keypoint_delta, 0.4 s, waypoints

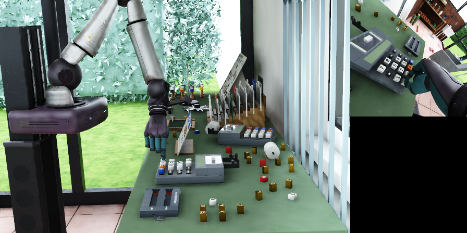R -63 442 1477, 0 100 0, -6 0 -100, 0, tips 16 42 122, 17 53 123, 6 43 73, -10 40 65, -22 39 59. Base. Camera 501, -1 21 98, 100 5 0

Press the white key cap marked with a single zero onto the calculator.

R499511500t500502500i499499500m500500500r500500501l500500501 B500500500
